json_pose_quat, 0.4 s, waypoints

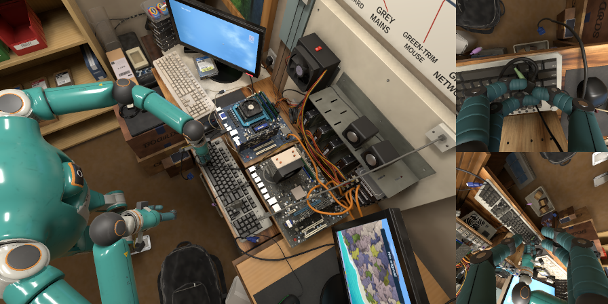R 409 -199 1009, 40 20 -90, -85 44 -28, 30, tips 0 -24 145, 12 23 147, -12 23 147. L 599 32 820, 11 3 -99, 4 100 4, 0, tips 0 9 129, 12 -14 132, -12 4 127. Base. Camera 531 -395 1776, 16 38 -91, 94 -34 2
{"right": {"position": [0.409, -0.199, 1.009], "rotation": [0.227, -0.529, 0.817, -0.026], "gripper": 0.030, "thumb": [0.000, -0.024, 0.145], "index": [0.012, 0.023, 0.147], "middle": [-0.012, 0.023, 0.147]}, "left": {"position": [0.599, 0.032, 0.820], "rotation": [0.054, 0.023, 0.998, 0.018], "gripper": 0.000, "thumb": [0.000, 0.009, 0.129], "index": [0.012, -0.014, 0.132], "middle": [-0.012, 0.004, 0.127]}, "base": [0.000, 0.000, 0.000]}

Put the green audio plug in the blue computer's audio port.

{"right": {"position": [0.419, -0.196, 1.001], "rotation": [0.242, -0.485, 0.840, -0.018], "gripper": 0.018, "thumb": [0.000, -0.018, 0.145], "index": [0.012, 0.017, 0.146], "middle": [-0.012, 0.017, 0.146]}, "left": {"position": [0.599, 0.031, 0.828], "rotation": [0.060, -0.029, 0.997, 0.033], "thumb": [0.000, -0.012, 0.113], "index": [0.012, 0.014, 0.111], "middle": [-0.012, 0.016, 0.116]}}
